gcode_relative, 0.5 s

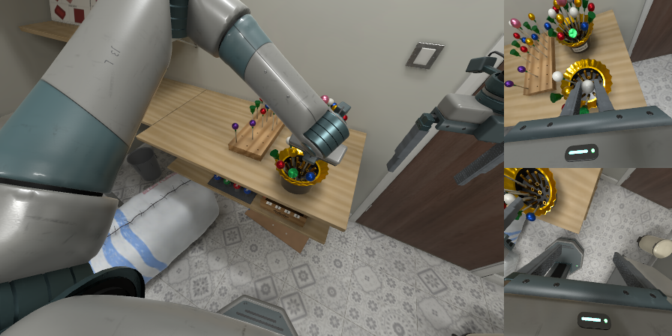R 504 -282 326, 0 0 -100, 0 -100 0, 128. L 599 -44 229, 64 -6 -77, -24 -96 -12, 30. Base. Camera 131 20 644, 64 19 -75, 28 -96 0

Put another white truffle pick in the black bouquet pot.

T2 G91 G1 X5.3 Y0.9 Z-19.5 A0.0 B0.0 C0.0 S28.4
